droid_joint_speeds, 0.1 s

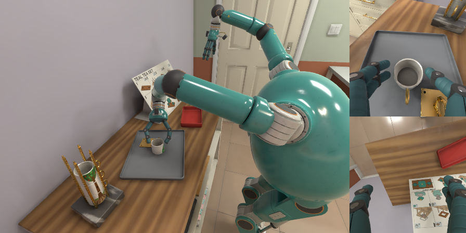R joints 148 87 -97 87 -67 104 121, 494 -353 314, 14 0 -99, 0 100 0, 126, tips 0 -75 146, 12 74 147, -12 74 147. L joints 128 40 -122 75 -68 105 75, 505 257 67, -34 66 -68, 89 45 0, 64, tips 0 41 146, 12 -40 147, -12 -40 147. Torso joints 418. Base. Camera 102 743 574, 45 -72 -53, -86 -50 -5

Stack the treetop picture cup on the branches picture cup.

[0.00, 0.00, 0.00, 0.00, 0.00, 0.00, 0.00, 0.00, 0.000, 0.000, 0.000, 0.000, 0.000, 0.000, 0.000, 0.000, 0.000, -0.13, -0.05, -0.01, -0.06, -0.05, -0.09, 0.02, 0.48, 0.000, 0.000, 0.000, 0.000, 0.000, 0.000, 0.000, 0.000, 0.000, 0.000, 0.000, 0.000, 0.00]
